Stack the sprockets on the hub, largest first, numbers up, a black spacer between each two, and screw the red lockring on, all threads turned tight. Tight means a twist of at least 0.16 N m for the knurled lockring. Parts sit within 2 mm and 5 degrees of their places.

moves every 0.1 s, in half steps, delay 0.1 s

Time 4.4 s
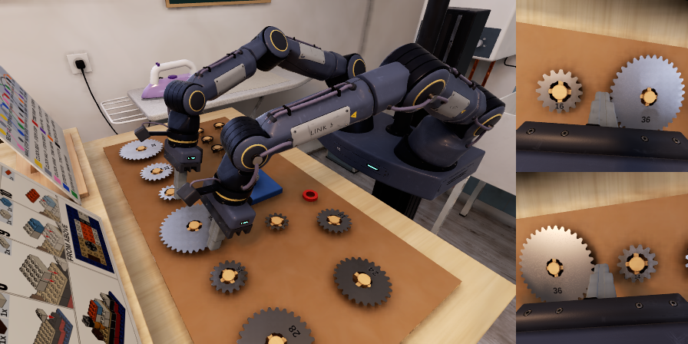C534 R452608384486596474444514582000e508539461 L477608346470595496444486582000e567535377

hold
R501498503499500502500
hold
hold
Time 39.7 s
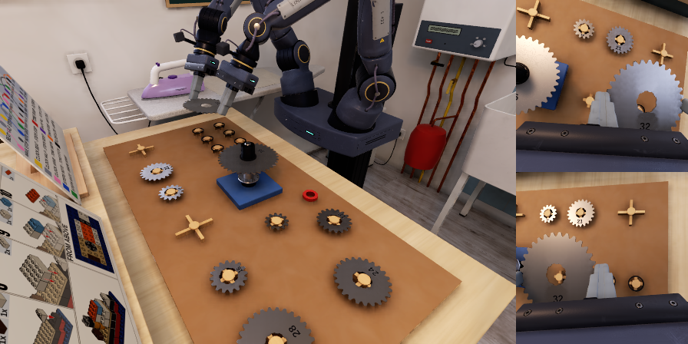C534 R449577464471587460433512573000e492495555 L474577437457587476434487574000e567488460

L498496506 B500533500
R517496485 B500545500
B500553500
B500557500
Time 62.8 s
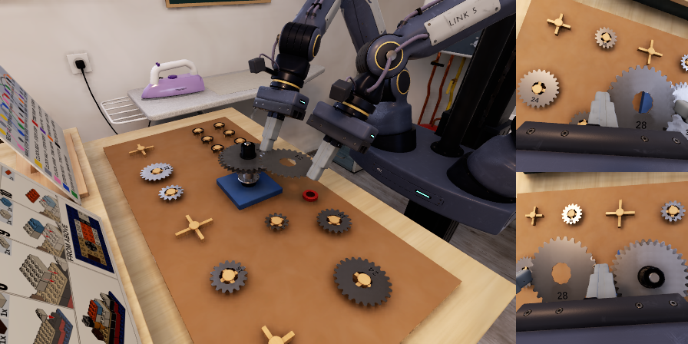C534 R502577387470586458433513573000e555494473 L523577363456586474434488574000e619490384

B501442499
B500446499
B500452500
B500461500
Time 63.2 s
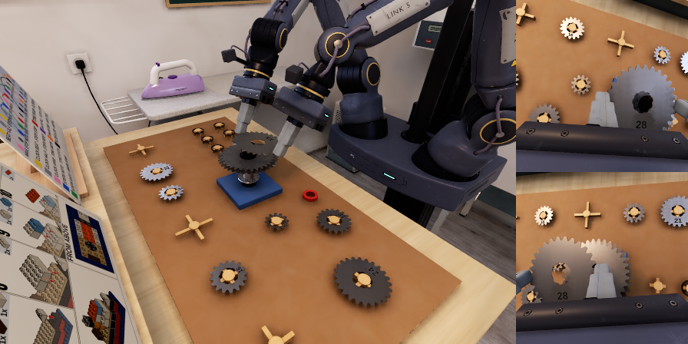C534 R487577408471586458434513574000e541494493 L509577384456586474434489574000e605490404

B501473500
B501488500
hold
hold
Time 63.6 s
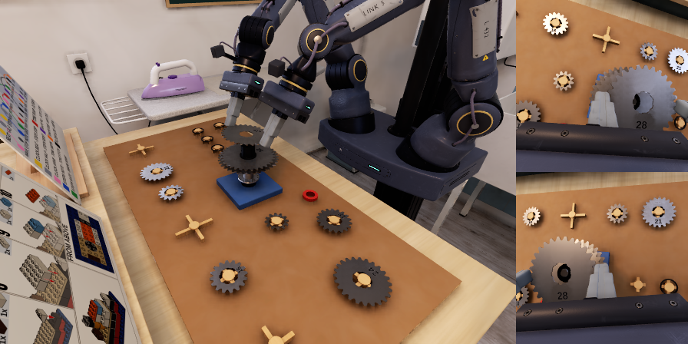C534 R481577416471586458434513574000e534494503 L503577392456586474434489574000e598490414

hold
hold
hold
hold
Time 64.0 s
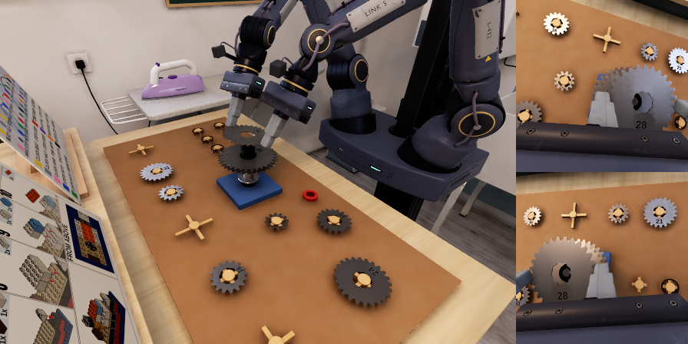C534 R482577416470586458433513574000e534494503 L504577391456586474434489574000e598490414

hold
R516508487497496497500 L496502509501502503500
R517516485495496496500 L499510508500502500500
R516520487 L497512507
R515516489 L496512509
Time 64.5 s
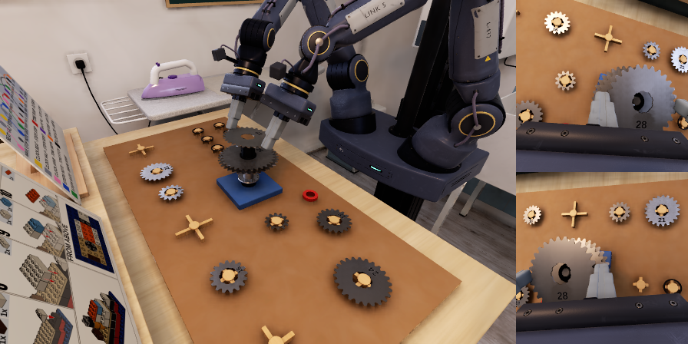C534 R482579415471586458433514573000e533494502 L504579391457587474434490574000e598490414

L496506511
R513500490497498497500
hold
hold
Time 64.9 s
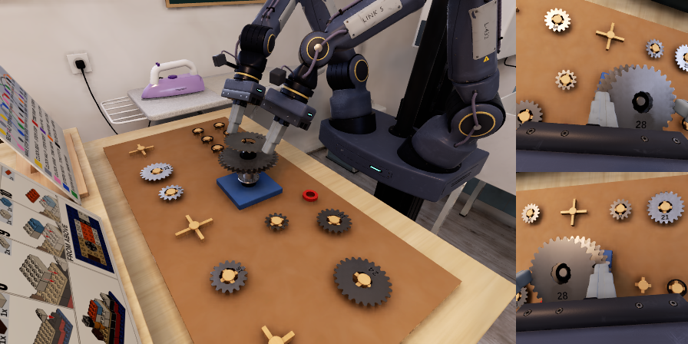C534 R483581415472586457434515573000e532495501 L504581391458587473434490574000e597490414

L494496510
R512502492 L494500510
R512506492 L493504512
R513506490 L493504512
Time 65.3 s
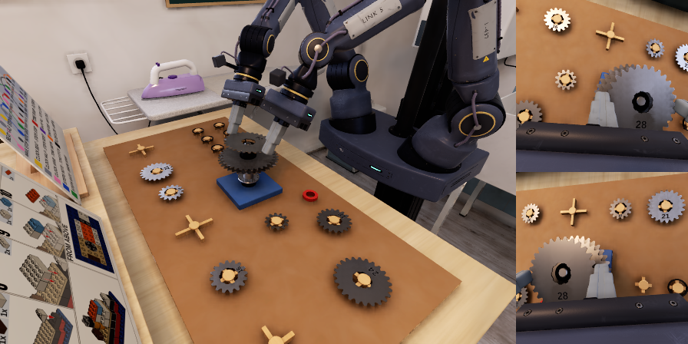C534 R483582415472586457434515573000e532495501 L504582391458587473434490574000e596491414

R513504490 L494502510
R513502490
R511500489 L492498510
R512500487 L492498510
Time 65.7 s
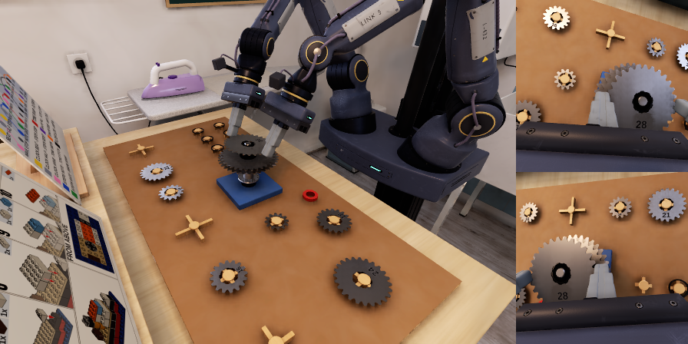C534 R482583415472586457434515573000e532495501 L504583391458587473434490574000e596491415

R512500487 L490498509
R512500487500496496500 L490498509504502501500
R513500490502496494500 L494498510507502499500
R513500490503498493500 L493498512510502497500
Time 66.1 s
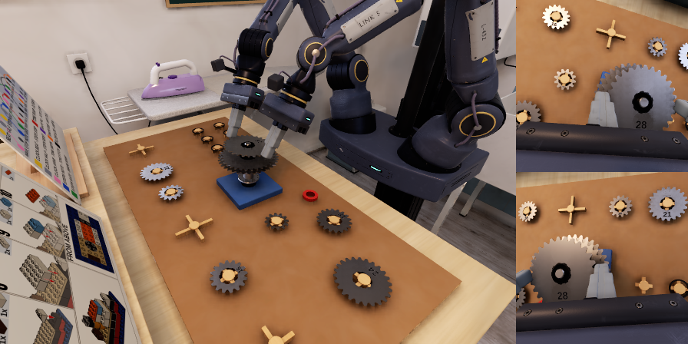C534 R482584415474587458434515573000e531496500 L504584390459588474434491574000e595491414

R513500490504498491500 L493500512510502497500
R513504490504498491500 L494502510508502497500
R513508490503498493500 L494504510507502499500
R513508490 L493508512506502500500
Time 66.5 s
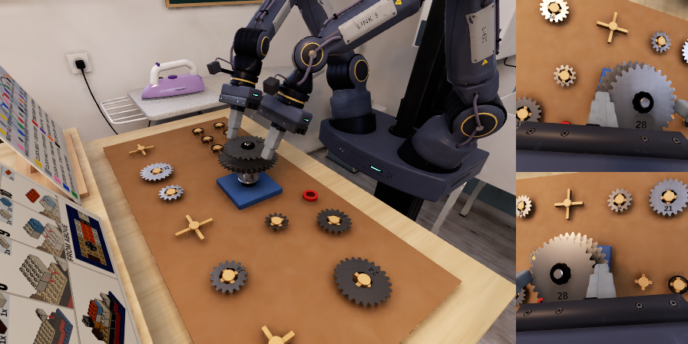C534 R482585415478590462435515574000e529497499 L504585390464591479433491574000e593492411

R513508490 L494506510
R513508490 L494506510
R513508490 L493506512
R513508490 L493506512
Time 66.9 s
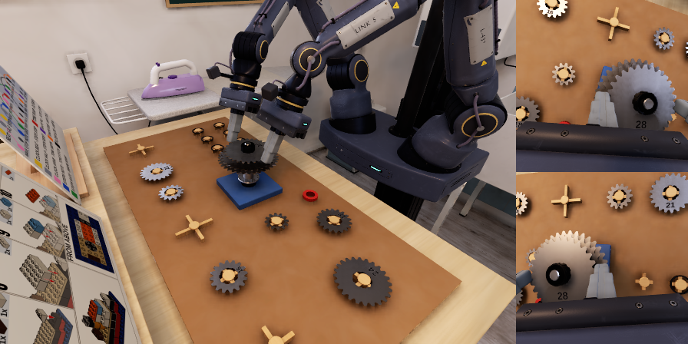C534 R482588415478590463435515575000e528498498 L504587390464591480433490574000e592493410

R513508490 L494506510
hold
hold
hold
R509498495 L497496507
